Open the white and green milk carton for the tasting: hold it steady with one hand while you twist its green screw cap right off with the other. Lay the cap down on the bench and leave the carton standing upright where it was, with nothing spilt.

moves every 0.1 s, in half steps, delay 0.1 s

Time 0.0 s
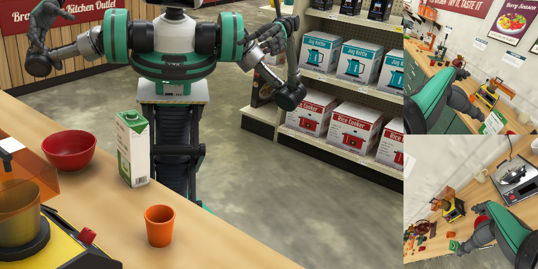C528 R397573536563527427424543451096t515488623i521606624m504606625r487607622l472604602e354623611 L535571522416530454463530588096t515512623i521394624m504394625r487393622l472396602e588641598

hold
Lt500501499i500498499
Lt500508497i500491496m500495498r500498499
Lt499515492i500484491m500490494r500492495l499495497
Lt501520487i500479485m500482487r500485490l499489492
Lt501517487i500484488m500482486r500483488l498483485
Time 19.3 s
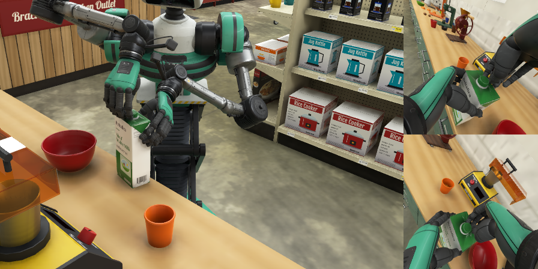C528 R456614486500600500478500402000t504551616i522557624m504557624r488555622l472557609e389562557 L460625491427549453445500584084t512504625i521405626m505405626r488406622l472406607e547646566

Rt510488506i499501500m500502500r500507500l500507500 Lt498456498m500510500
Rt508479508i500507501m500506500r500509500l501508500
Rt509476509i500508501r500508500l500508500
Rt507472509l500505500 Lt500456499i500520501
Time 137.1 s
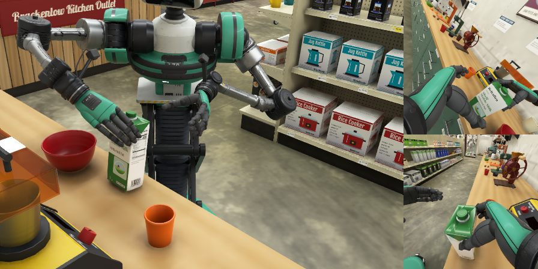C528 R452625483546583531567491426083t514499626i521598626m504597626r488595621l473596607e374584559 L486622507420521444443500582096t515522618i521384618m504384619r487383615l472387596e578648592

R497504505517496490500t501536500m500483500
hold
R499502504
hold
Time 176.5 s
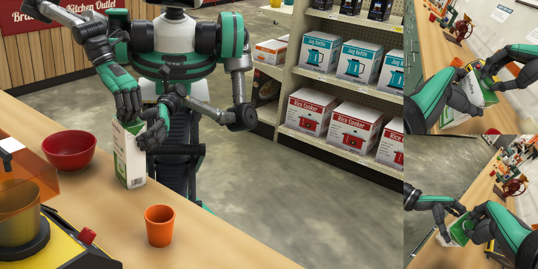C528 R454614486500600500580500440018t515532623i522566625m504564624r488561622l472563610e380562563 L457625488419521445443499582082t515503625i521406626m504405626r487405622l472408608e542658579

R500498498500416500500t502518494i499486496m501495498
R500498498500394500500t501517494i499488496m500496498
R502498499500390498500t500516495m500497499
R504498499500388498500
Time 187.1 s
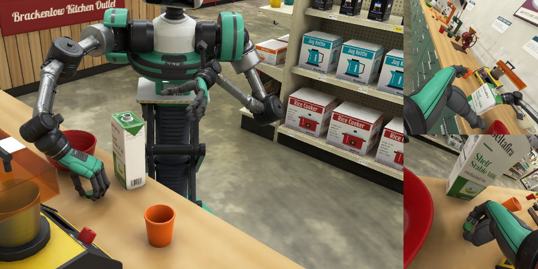C528 R431662466500600500600500503027t515524624i522567626m504566625r488560622l473562609e400596542 L484613512419521445443500582096t515523617i521383618m504382619r488382615l472386595e568656592

Rm500505500r500510500l500510500
hold
Rt500501500
hold
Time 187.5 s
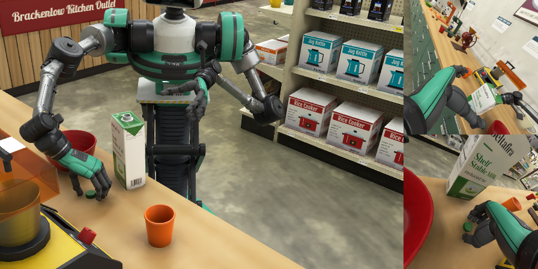C528 R431662466500600500600500503038t515520624i522573626m504573625r488574622l473575609e400596542 L484613512419521445443500582096t515523617i521383618m504382619r488382615l472386595e568656592

R500484500
R500464502
R495444503490500500500
R492430506476500498500
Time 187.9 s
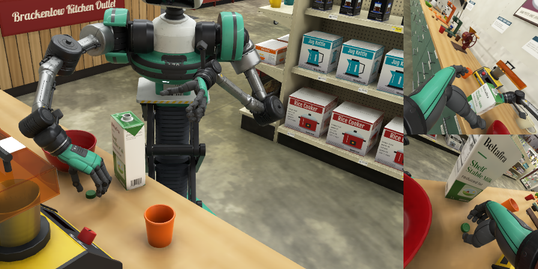C528 R431657466500600499600500504037t515521624i522573626m504573625r488574622l473576609e399594542 L484613512419521445443500582096t515523617i521383618m504382619r488382615l472386595e568656592

R487422509468500496500
R485420511464500495500
R483424510464500497500
R481426510464500497500e438460559
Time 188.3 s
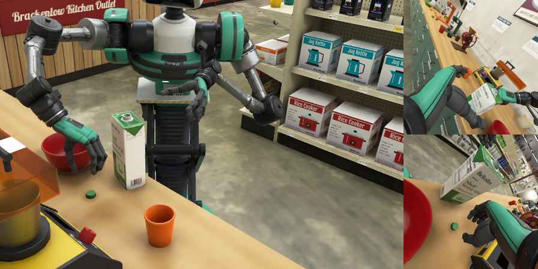C528 R428641467501597475600500503037t515521624i522573626m504573625r488574622l473576609e384583551 L484613512419521445444500583096t515523617i521383618m504382619r488382615l472386595e568656592

R480434507468500496500e451472550
R478442507472500497500e459484543
R485464504482500498500e473496528
R493484502e489500510
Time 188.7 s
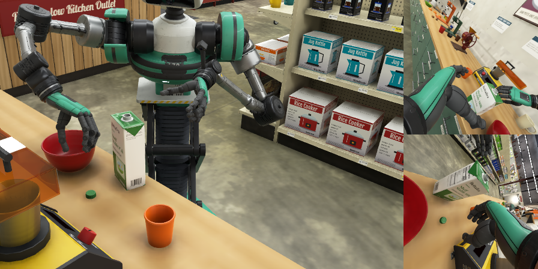C528 R424628467502589454600499504037t515521624i522573626m504573625r488574622l473576609e373577562 L484613512419521445444500583096t515523617i521383618m504382619r488382615l472386595e568656592

hold
hold
hold
hold
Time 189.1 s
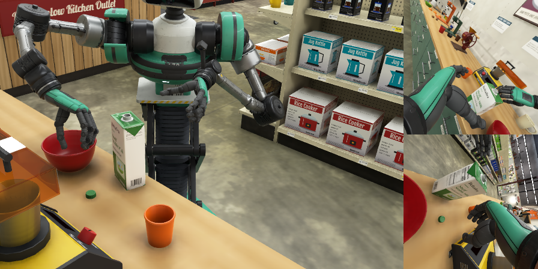C528 R424627467503588453600499504037t515521624i522573626m504573625r488574622l473576609e371577564 L484614512419521445443500582096t515523617i521383618m504382619r488382615l472386595e568656592

hold
hold
R500500500
hold
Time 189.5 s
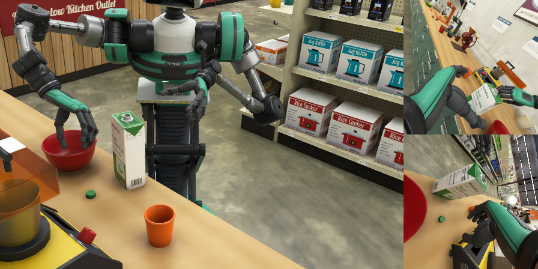C528 R424627467503588453600499504037t515521624i522573626m504573625r488574622l473576609e371577564 L484613512419521445443500582096t515523617i521383618m504382619r488382615l472386595e568656592

hold
hold
hold
hold
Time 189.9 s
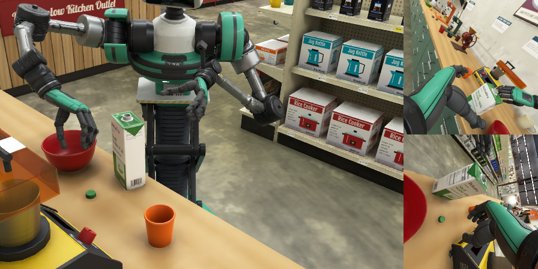C528 R424627467503588453600499504037t515521624i522573626m504573625r488574622l473576609e371577564 L484613512419521445443500582096t515523617i521383618m504382619r488382615l472386595e568656592

done
